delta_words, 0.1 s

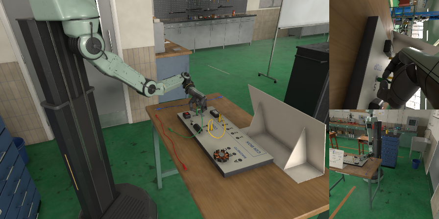R 176 648 1130, -25 64 -73, 94 0 -33, 0, tips 23 42 128, 25 68 132, 8 54 76, -14 52 68. Base. Camera 700, -2 48 88, 100 5 0

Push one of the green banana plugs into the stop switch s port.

R left 2 up 11 near 2 tipaway 3 tipright 1 open 2t499498500i500501499m500500500r500500500 B500500500
